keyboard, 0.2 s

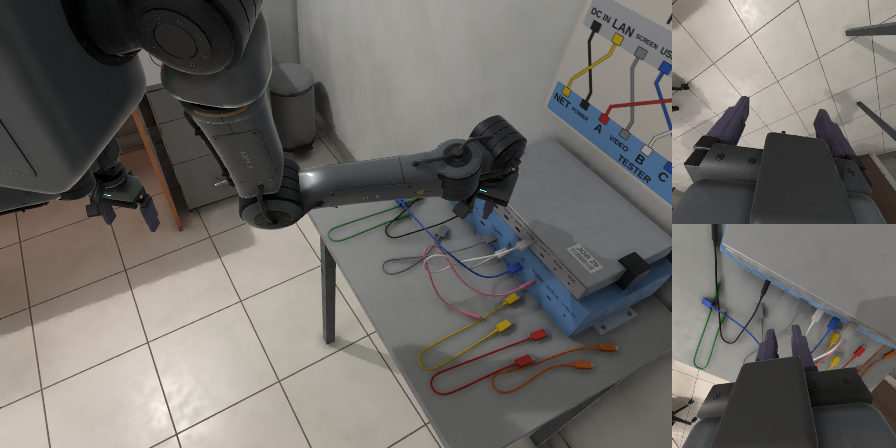R 284 672 602, 15 96 23, 89 -3 -45, 23. L -445 784 660, 0 100 0, 98 0 -19, 94. Base. Camera 1604, 1 77 64, 100 -1 0

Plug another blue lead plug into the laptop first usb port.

R> a15 f1 w15 k1 q8
